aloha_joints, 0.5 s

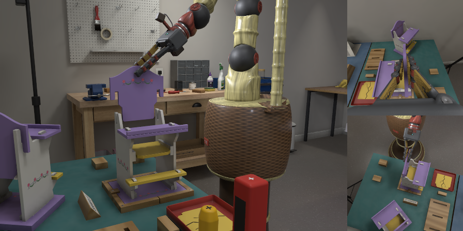R joints -42 -8 30 116 79 -21 120, 538 330 379, 74 21 -64, 26 -96 0, 8. Torso joints 265. Camera 639 1286 419, -21 -96 -19, -98 22 0
[-0.735, -0.146, 0.516, 2.016, 1.372, -0.361, 2.095, 0.06, 0.265]

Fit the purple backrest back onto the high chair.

[-0.733, -0.153, 0.551, 2.003, 1.332, -0.361, 2.136, 0.00, 0.265]
